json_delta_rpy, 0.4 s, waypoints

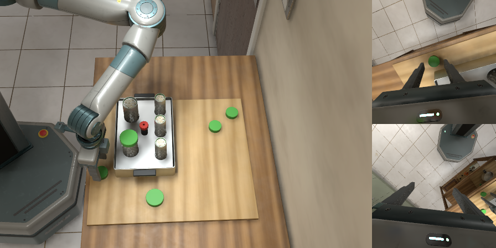R 440 -281 321, 0 0 -100, 0 100 0, 128. L 545 169 61, 1 1 -100, -64 76 0, 65. Base. Camera 1124 -74 1252, -37 39 -85, 68 73 4

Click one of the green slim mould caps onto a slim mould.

{"right": {"position": {"x": -0.1, "y": 0.0, "z": -0.1}}, "left": {"position": {"x": 0.2, "y": 0.3, "z": -35.0}, "rotation": {"roll": -0.1, "pitch": -0.1, "yaw": 0.0}}, "base": {"forward": 0.1, "left": -0.1, "turn_left": 0.0}}
